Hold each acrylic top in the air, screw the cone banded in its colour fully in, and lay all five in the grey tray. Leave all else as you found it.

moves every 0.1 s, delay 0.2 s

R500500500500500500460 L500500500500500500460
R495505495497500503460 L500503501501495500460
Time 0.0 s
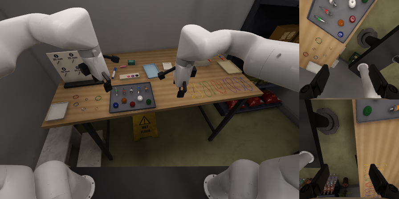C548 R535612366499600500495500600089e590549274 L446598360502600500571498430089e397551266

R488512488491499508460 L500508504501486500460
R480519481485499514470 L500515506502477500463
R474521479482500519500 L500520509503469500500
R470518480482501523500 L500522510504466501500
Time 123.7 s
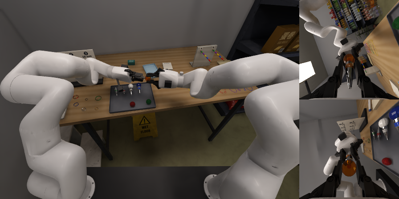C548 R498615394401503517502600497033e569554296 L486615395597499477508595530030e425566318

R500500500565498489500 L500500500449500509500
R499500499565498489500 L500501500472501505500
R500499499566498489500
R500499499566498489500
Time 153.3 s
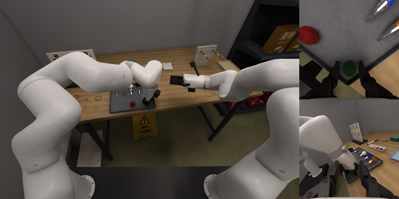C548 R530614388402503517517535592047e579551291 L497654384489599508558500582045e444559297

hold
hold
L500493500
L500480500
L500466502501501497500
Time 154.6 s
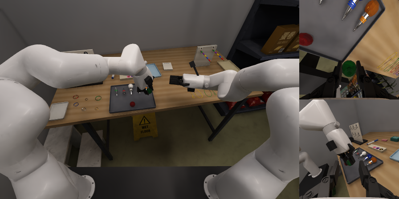C548 R529614389402503517517534592047e579551291 L498633389534594509567469567033e430553291

R470502506 L500479509506512456500
R468502505 L499478507507511456500
R471501505 L498477505509510455500
R476501504 L497479503510509458500
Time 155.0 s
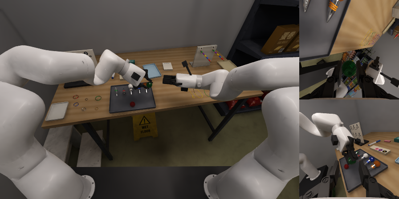C548 R519614390401503517517535592047e576552292 L498625393579561503551432553033e426553294

R478502503 L497482500511507464500e501513529
R484501502 L497487499509504474500
R492499502 L498493499505501486500
L499498500501500494500
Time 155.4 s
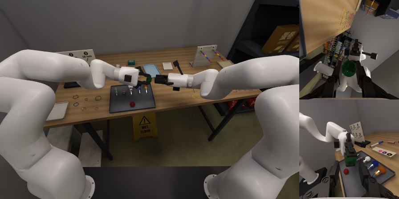C548 R509615392401504517517535592047e573553293 L497617394599514497514409538033e424557304

hold
hold
hold
hold
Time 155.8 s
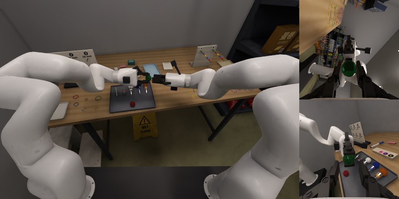C548 R507615392402503517517535592047e573553294 L496615394600501496502406534033e425558307

R494501501
R488501501
R482501502
R483501503
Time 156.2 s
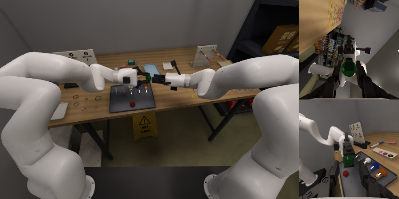C548 R506615393402503517517534592047e573553294 L496615394600501496502406534033e424558307

R487501503
R489501501
R496499501
hold
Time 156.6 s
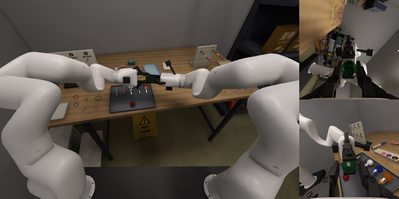C548 R499616393401503517517535592047e570553295 L496615394600501496502406534033e425558307

hold
hold
R500500500500500500460
R500500500500500500460
R500500500500500500460
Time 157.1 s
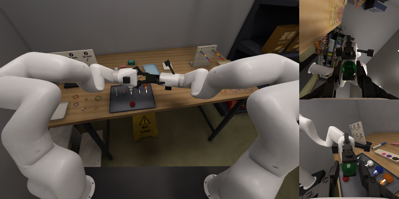C548 R499615393402503517517535592047e570554295 L496615394600501496502406534033e425558307

R500500500500500500462
hold
hold
hold
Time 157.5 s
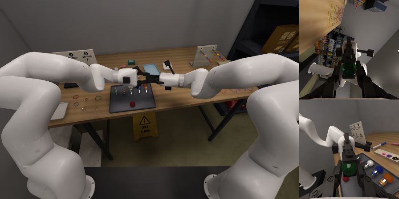C548 R499615393402503517517535592033e570554295 L496615394600501496502406534033e425558307

hold
L500500500500500500510
hold
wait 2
R503500499501500500500 L497501500500500501500
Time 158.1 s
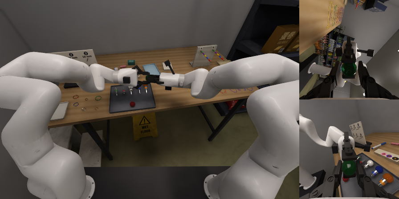C548 R499615393402503517517535592033e570554295 L496615394600501496502406534043e425558307

R510499498503500500500 L493501501500500502500
R519499498510500498500 L484503503501500506500
R526498497520499496500 L476508506502499513500
R529499495534498494500 L468513505506496523500
R529499494546498492500 L463518502510491533500
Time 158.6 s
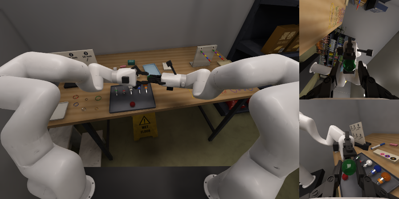C548 R501615393402503517518532593033e571553294 L495616394600503496504406534043e424558306

R526499496550498492500 L459521499512488539500
R520499497546498492500 L456523500512487543500
R513500498533498494500 L454523504510487543500
R506499499517499497500 L455521507508488543500
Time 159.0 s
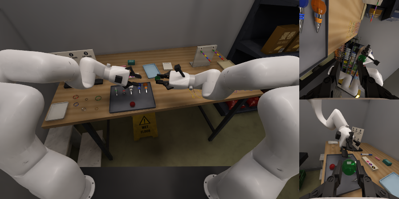C548 R513615391402503518516475595033e575552293 L480622396591540508537411526043e421553294

L455521511506490543500
L455520515504492542500
R499499500 L456520519502495541500
L457521522499497539500
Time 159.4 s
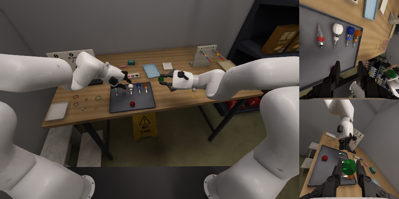C548 R516615391402504517513447584033e576552292 L462631398554580526576440526043e418550283

L461520524498500535500
L468518524496503527500
L479516518496504518500
L489513510497502510500
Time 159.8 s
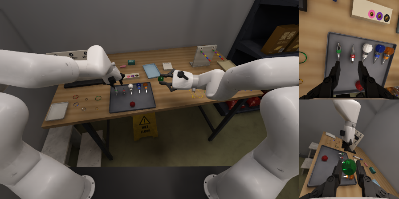C548 R516615391402504517513447584033e576552292 L446638406508596528594483529043e421551289

L497509502
L501504501
hold
hold
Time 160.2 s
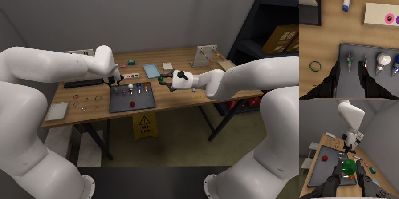C548 R516615390402504517513447584033e576552292 L440643411493597525596500527043e424554296

hold
L500509500500500500491
L501519500
L501527500
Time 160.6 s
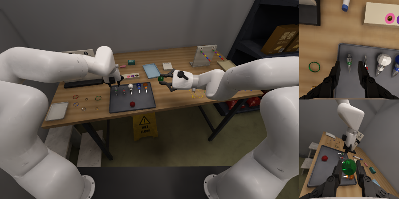C548 R516615391402503517513447584033e576552292 L440644411493597525596500527043e424554296

L501525500
L500517500
L500513500
hold
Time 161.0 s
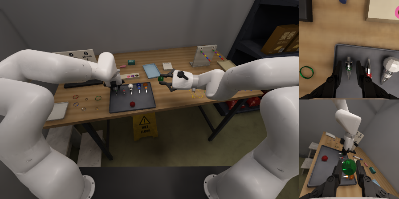C548 R516615391402504517513447584033e576552292 L441652411493597525596500527034e426555299

L500502500
hold
hold
hold
hold
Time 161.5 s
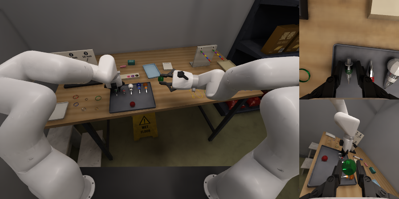C548 R516615391402503517513447584033e576552292 L440655411493597525596500527034e426556301

L500500500500501500466
hold
L500500500500500500500
hold
L500498500
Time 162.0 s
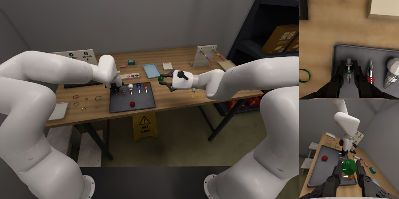C548 R516615391402504517513447584033e576552292 L440655411493597525597500526019e426556301

L500486500
L501472500500501500500
L507458500501507501500
L513458496501515503500
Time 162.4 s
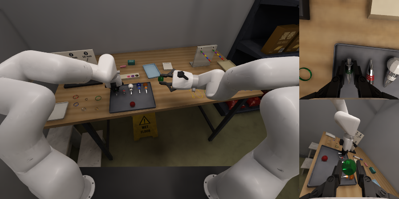C548 R516615390402503517513447584033e576552292 L440652411493597525596500526019e426555300

L524463492503528505500
L532468489504538507500
L539475487505546509500
R499500500 L542477486505548509500
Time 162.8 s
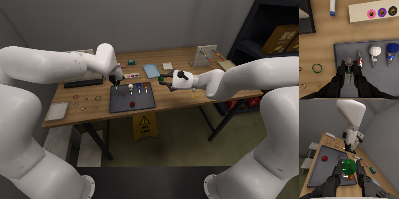C548 R516615391402503517513447584033e576552292 L446637409496596529600504501019e423553293

R494500501 L541477487505549509500
R487501502 L542478486505549508500
R482501503 L542478486505549508500
R480501503 L541477486506549509500
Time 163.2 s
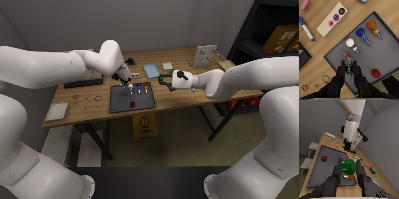C548 R515615391402503517513447584033e576552292 L462628404505593535580518442019e422551286

R481501504 L542477486506549509500
R480502503 L541478485505548509500
R481501503 L536480487504543507500
R483501503e491502502 L529484490503535506500
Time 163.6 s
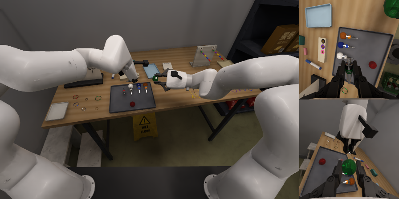C548 R508615392401504517512447584033e574553294 L478619398518592535525530408019e422550283

R489501502 L517491494502521504500
R494500501
hold
hold
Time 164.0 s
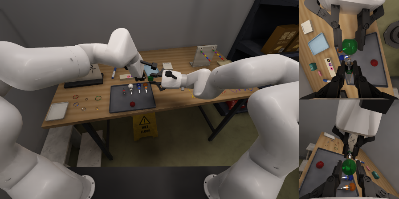C548 R502616393402504517513447584033e571553295 L488614394524592530485534407019e423550283

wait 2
R496500500
R492500500
R491500500
R494500500
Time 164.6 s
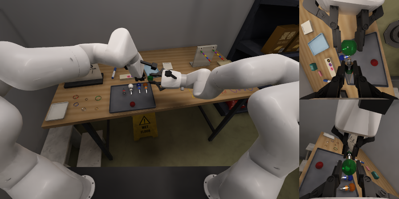C548 R501615393402503517513447584033e570553295 L488614395524592530485534407019e423550283

R497500501
R496500500496500501500
R496500500476500504500
R498500500453501508500
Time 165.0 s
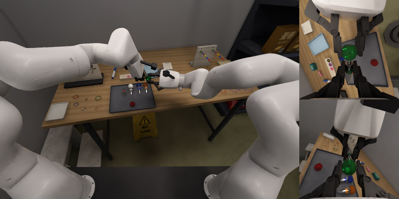C548 R499615393402504517513447584033e570553295 L488614395524592530485534407019e423550283

R499500499439502511500
R499501499435502511500
R499500499435502511500
R499500500434502511500
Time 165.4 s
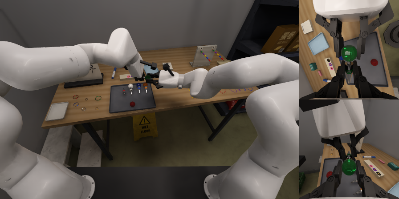C548 R498615393402503517517496598033e570554295 L488614395524592530486534407019e423550283

R499500499434502512500
R499500499434502512500
R499500499434502512500
R499500500434502511500
